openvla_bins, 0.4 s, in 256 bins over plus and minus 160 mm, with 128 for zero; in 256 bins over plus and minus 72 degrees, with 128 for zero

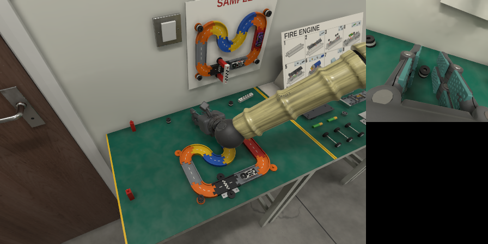R 63 -33 788, -32 -29 90, 92 -32 23, 30. Base. Camera 583, -5 -69 -72

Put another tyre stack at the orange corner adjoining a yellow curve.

128 116 116 126 132 131 69 128 128 128
